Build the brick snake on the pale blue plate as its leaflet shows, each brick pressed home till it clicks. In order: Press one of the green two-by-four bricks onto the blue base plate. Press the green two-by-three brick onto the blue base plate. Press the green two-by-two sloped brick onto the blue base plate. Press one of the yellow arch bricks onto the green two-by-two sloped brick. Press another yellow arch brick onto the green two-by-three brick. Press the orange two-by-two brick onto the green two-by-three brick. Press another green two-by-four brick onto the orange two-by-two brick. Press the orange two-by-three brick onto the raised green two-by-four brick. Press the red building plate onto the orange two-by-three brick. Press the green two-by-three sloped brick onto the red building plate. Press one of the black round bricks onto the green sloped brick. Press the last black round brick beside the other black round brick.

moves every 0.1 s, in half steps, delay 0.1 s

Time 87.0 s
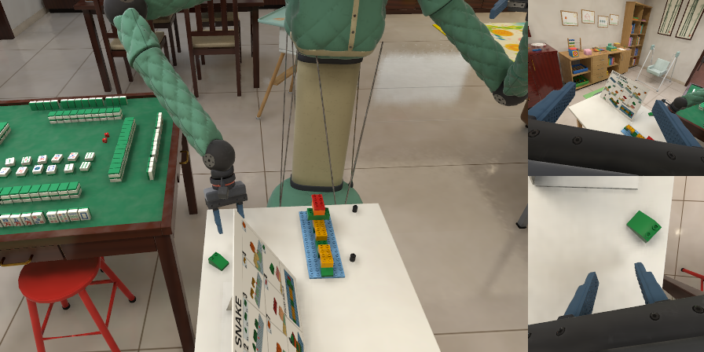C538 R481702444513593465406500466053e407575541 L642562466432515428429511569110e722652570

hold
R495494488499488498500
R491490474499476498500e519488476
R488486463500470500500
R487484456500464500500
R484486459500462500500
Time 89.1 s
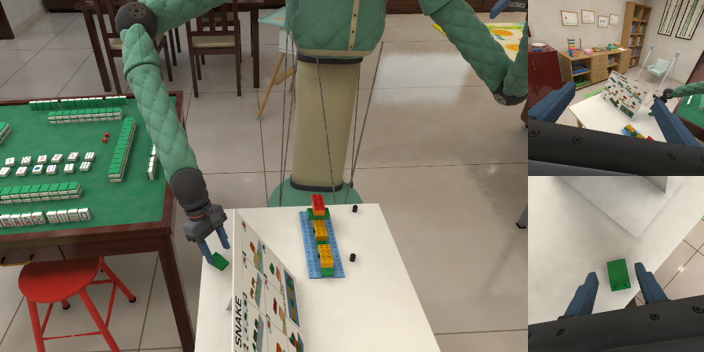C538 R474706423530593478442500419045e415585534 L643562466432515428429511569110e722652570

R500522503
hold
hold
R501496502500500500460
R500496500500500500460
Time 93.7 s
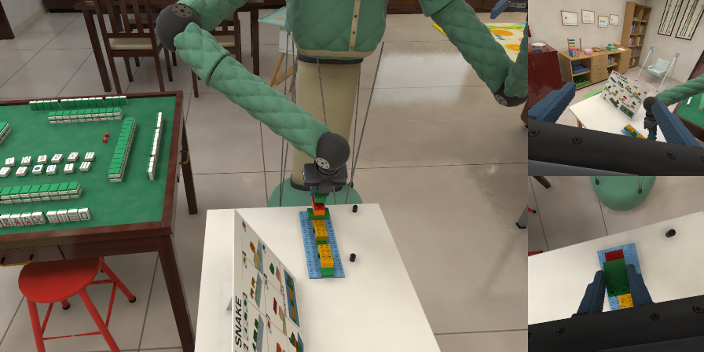C538 R544685463499593538600500504031e449580507 L643562466432515428429511569110e722652570

hold
hold
hold
hold
R498502501
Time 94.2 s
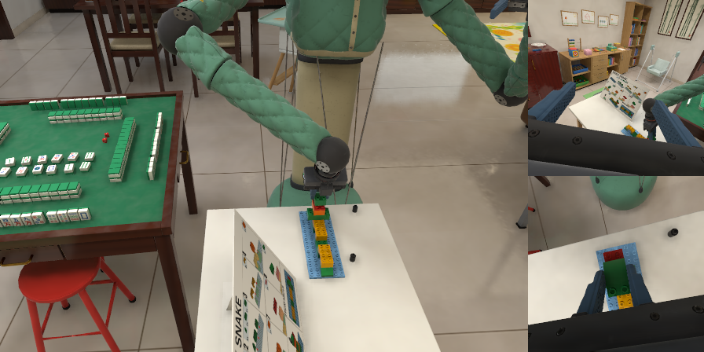C538 R544686463498593537600500504031e450580507 L643562466432515428429511569110e722652570

R498506501
R498508501
R498504501
R498502501
hold
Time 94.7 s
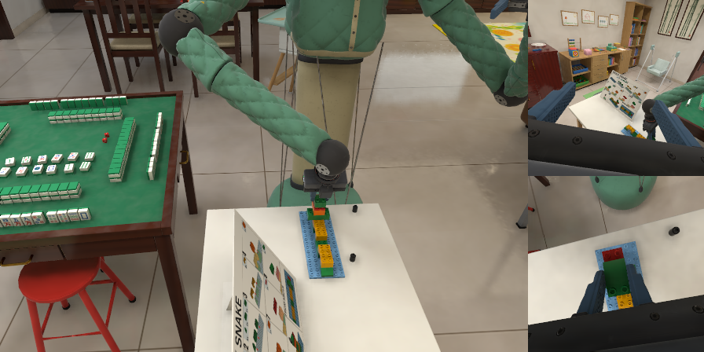C538 R544688462498593537600500504031e450582507 L643562466432515428429511569110e722652570

R498500504
R498502504
R498510504
R497516505
R497522505
R497528505
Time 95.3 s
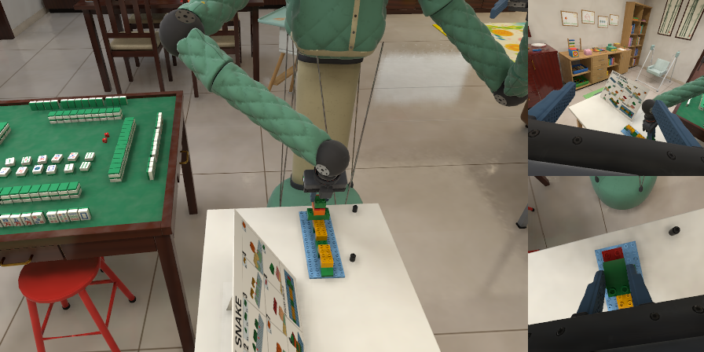C538 R544688462498593537600500504031e451582507 L643561466432515428429511569110e722652570

hold
R495528507
hold
hold
R497512505e510504497
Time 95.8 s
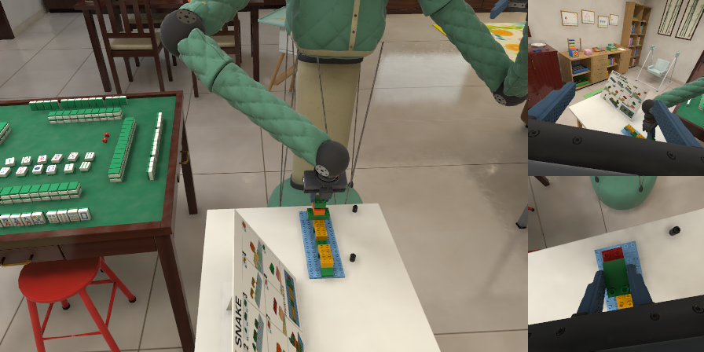C538 R544689462499593538600500504031e451583507 L643562466432515428429511569110e722652570

R498498504
R498496504
R497496505
R498498507
hold
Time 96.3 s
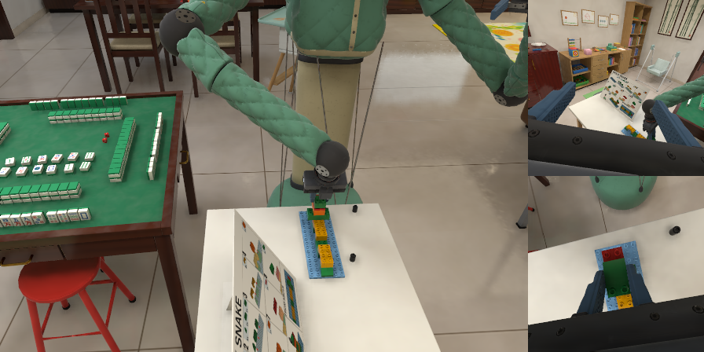C538 R544689462498593538600500504031e451581507 L643562465432515428429511569110e722652570

R498500504
R498502501
R498506501
R497512503
R497518503
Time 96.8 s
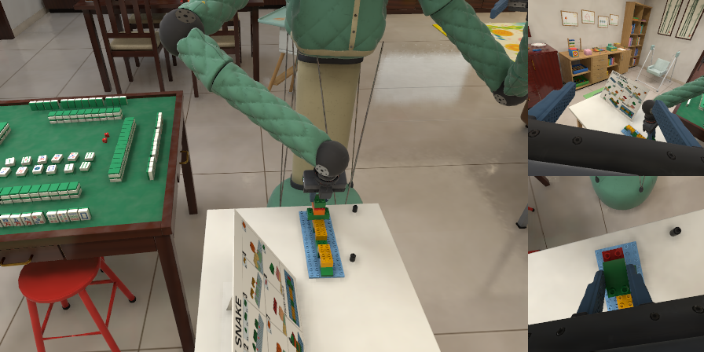C538 R544689463498593538600500504031e451582507 L643562466432515428429511569110e722652570

R495522504
R495518504
hold
hold
R497510503
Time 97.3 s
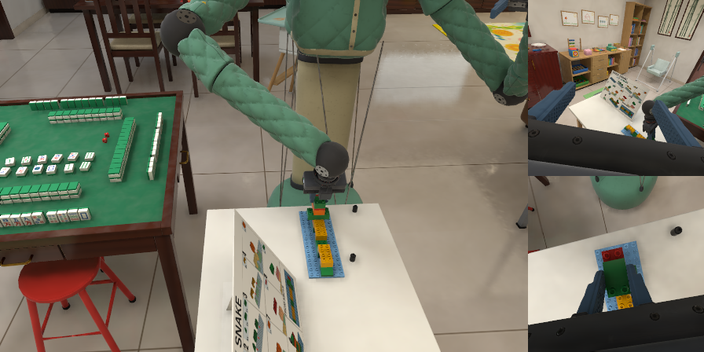C538 R544690463498593537600500504031e451582507 L643562466432515428429511569110e722652570

R500502503500500500511
R500500503
hold
hold
R498490504
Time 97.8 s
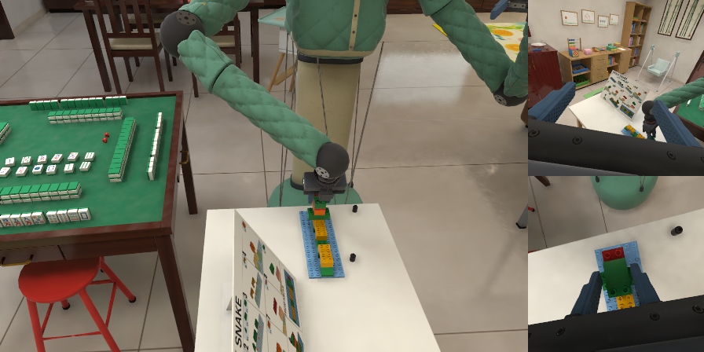C538 R544690463498593538600500504042e451582507 L643562465432515428429511569110e722652570

R501464507500504500500
R503444516502508499500
R511450535504520499500
R518470553507532499500e485498507
R522486560510536499500
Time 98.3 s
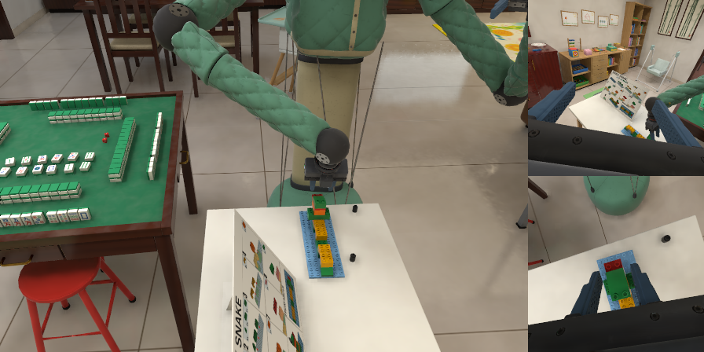C538 R546681468503592539600500493042e447579508 L643562466432515428429511569110e722652570

R523496559512538498500
R523502562510538497500
R524504563509538495497
R524504560509538495497e480524517
R525504558509538495500e478522518
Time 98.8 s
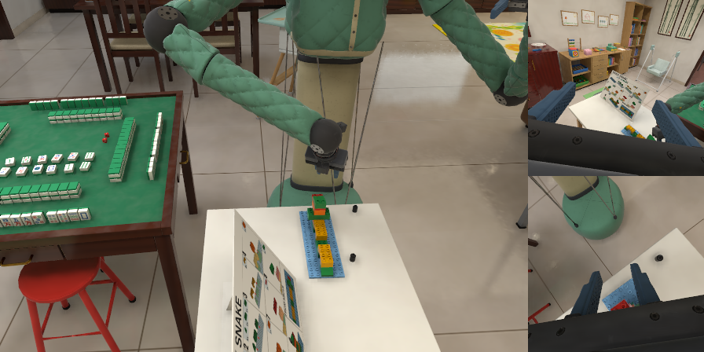C538 R553681484520588544591500459040e439582513 L643562466432515428429511569110e722652570

R523504556508538494500e475524520
R521504550509536492500e474524522
R523504546509538492500
R522504536506538492500
R522504529506538492500
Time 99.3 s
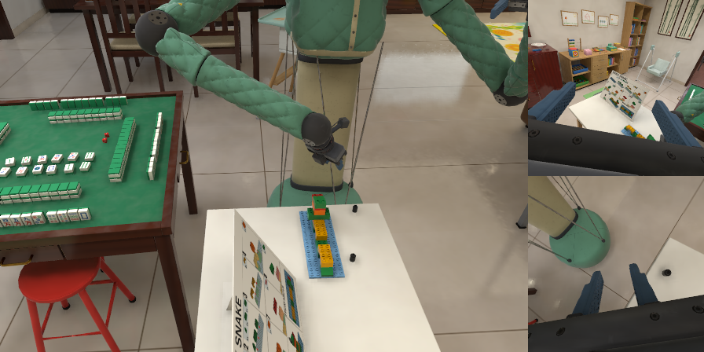C538 R560683498540583540571500429039e432586519 L643562466432515428429511569110e722652570

R520504525506538492500
R523504518505536491500
R520504512505538491500
R519504505504538492500e487512513
R519504497502538490500e492510509
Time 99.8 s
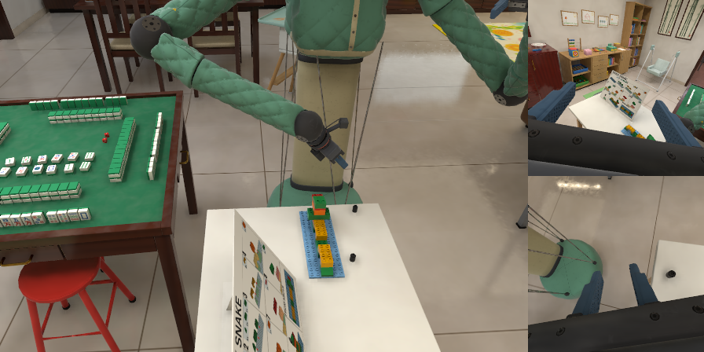C538 R566684502558577527541501409039e425591525 L643562466432515428429511569110e722652570

R518502490502538490500
R515504487502538490500
R515502477501538489500
R514504473499538490500
R514504467499538490500
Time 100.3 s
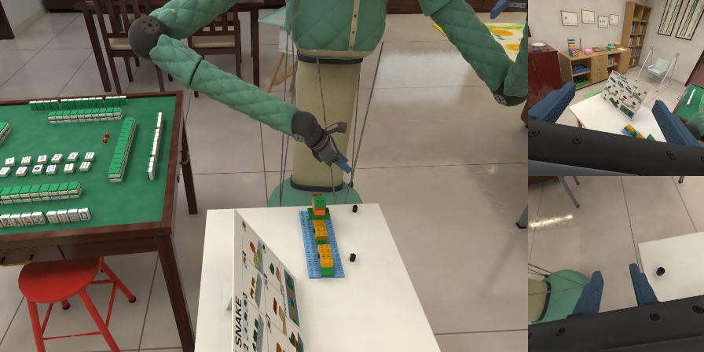C538 R571686497570571505507500400039e423592527 L643562466432515428429511569110e722652570

R515504464499538490500
R513506463498538491500
R512508461497540490497e494604549
R509512461497538490500e503604550
R508514462497536490500e509608555
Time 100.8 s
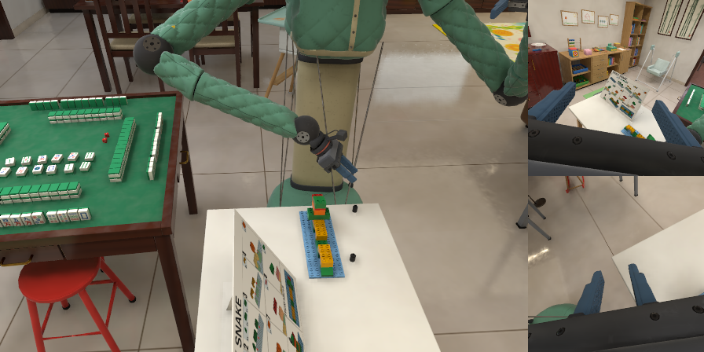C538 R575688487574564479472500404036e422607534 L643562466432515428429511569110e722652570

R509520464495534491500e517618561
R509530464494534492500e527622563
R506540469495530494500e532612560
R503550479496522495500e534600560
R499544490497514497500e529578551
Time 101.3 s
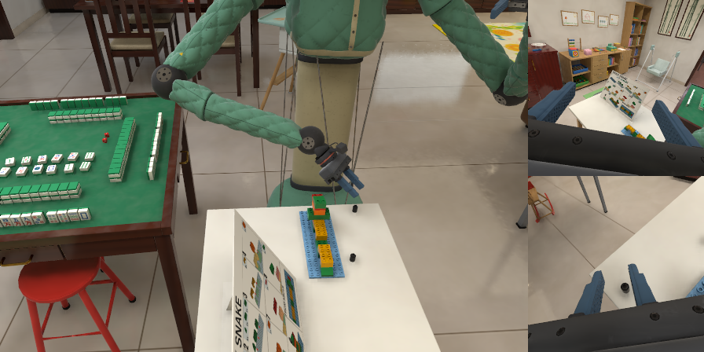C538 R577696477569558456446500416036e426636550 L643562466432515428429511569110e722652570

R497522497e517542527
Re509516505
R498498501
hold
hold
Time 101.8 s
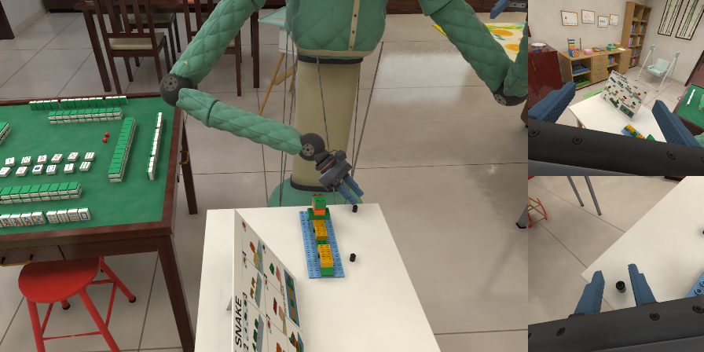C538 R577701476567557453443500418036e430646558 L643562466432515428429511569110e722652570

R498516501500500500496e512516508
R498536501500500500493e519532520
R500544503e520530517
R498540504
R497524503
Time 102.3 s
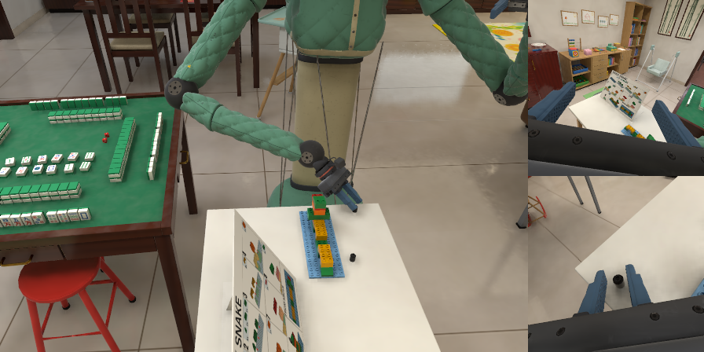C538 R578709476567557453443500418029e432651562 L643562466432515428429511569110e722652570

R498506501
hold
R498496501500500500471
hold
hold
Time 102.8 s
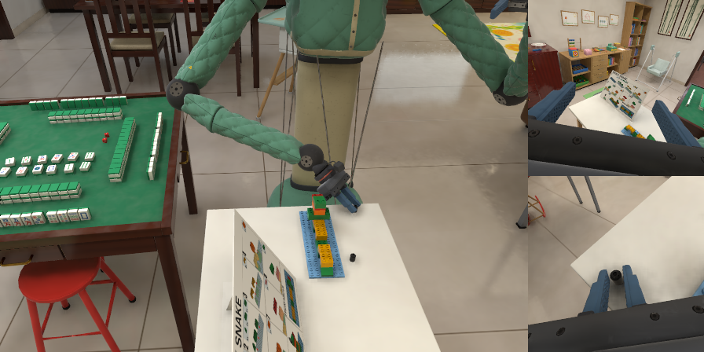C538 R577711476567557453443500418015e433653563 L643562466432515428429511569110e722652570

hold
R498492501
R498470501
R497442500
R490418498e481466477
R481408493500502500500e473456473
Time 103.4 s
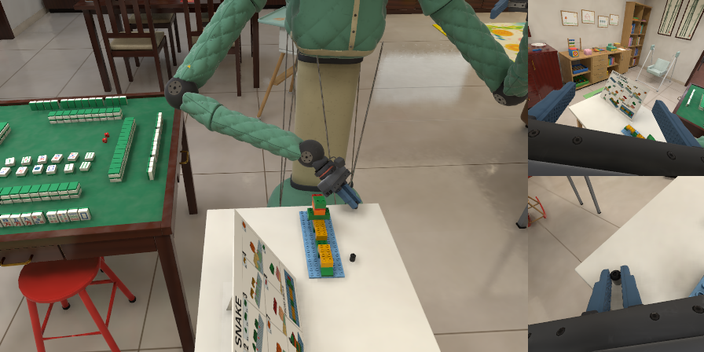C538 R577705476567557453443500418015e431651562 L643562466432515428429511569110e722652570

R469408484500504500500e470450476
R455414477500504500500e466448481
R438426466500506500500e459444488
R426436458500508500500e455442493
R419450456500508500500e457444499
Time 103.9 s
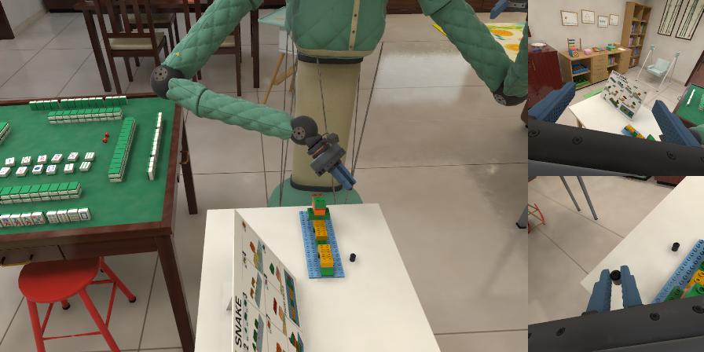C538 R567682470565558450439500420015e421638558 L643562466432515428429511569110e722652570

R418464454500510500500e461450504
R418480454500510500500e467460507
R428498461499508498500e477472506
R454524476
R480538491498502501500
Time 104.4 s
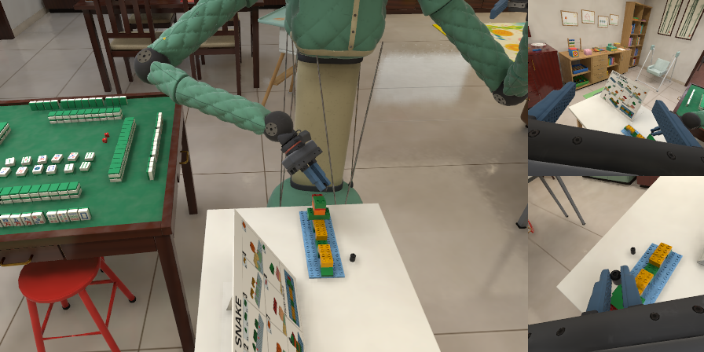C538 R546675458561558445433500426015e411626561 L643562466432515428429511569110e722652570

R494530499
hold
hold
hold
R500502503
R500508503
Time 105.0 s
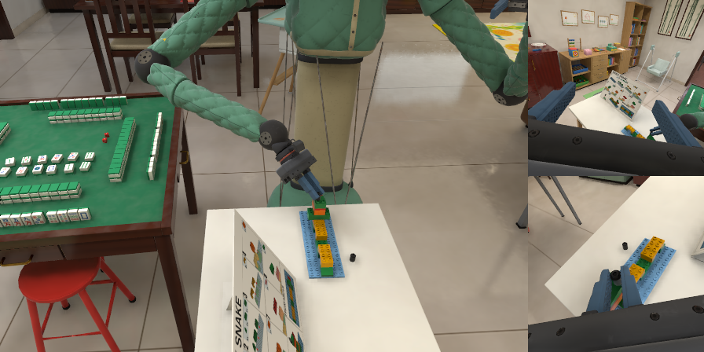C538 R543681456560558444432499426015e411628562 L643562466432515428429511569110e722652570

R500508503
R500504503
hold
R500500503
R498502501
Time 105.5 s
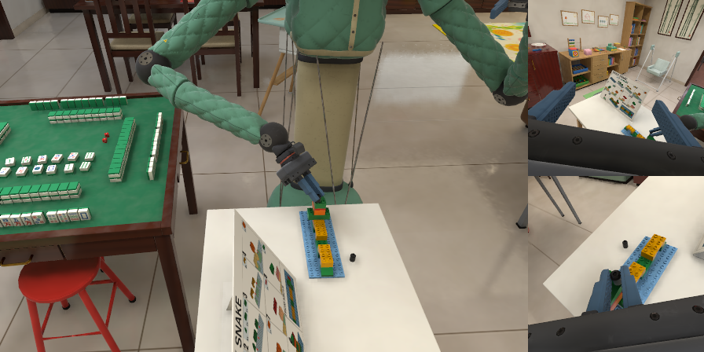C538 R543683457560558444432499426015e412629563 L643562466432515428429511569110e722652570

R498502501
R500504503502500499500
R500508503
R500510503
R498508504501500502500
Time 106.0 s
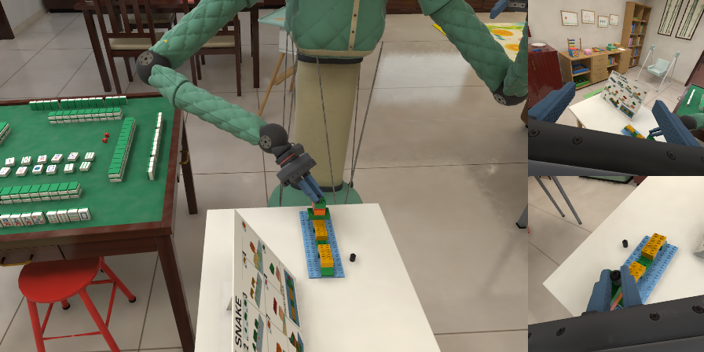C538 R543684456560557445432500426015e412629563 L643562466432515428429511569110e722652570

hold
hold
R500504503
R500498503500500500510
hold
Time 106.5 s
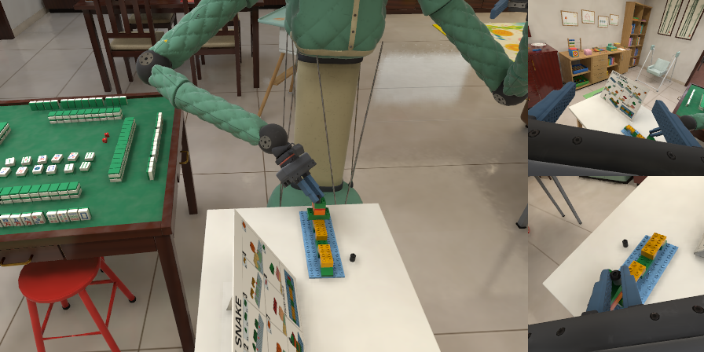C538 R543684457560557445432500426015e412630563 L643562466432515428429511569110e722652570

hold
hold
R500492503
R502468499501498502500e499474477
R508448491503494503503
